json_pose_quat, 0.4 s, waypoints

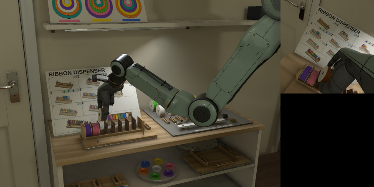R 683 234 115, 5 14 -99, 95 -32 0, 34, tips 20 20 149, 20 92 150, 8 54 76, -13 51 68. Base. Camera -320 851 542, 74 -61 -28, -64 -77 0
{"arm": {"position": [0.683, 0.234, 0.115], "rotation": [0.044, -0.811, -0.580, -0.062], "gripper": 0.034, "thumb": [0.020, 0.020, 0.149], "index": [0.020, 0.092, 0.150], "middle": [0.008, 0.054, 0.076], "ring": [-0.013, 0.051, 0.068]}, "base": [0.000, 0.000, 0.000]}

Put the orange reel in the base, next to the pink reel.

{"arm": {"position": [0.683, 0.233, 0.105], "rotation": [0.035, -0.812, -0.580, -0.050], "gripper": 0.018, "thumb": [0.020, 0.033, 0.147], "index": [0.021, 0.078, 0.148], "ring": [-0.013, 0.050, 0.068]}, "base": [0.000, 0.000, -0.001]}
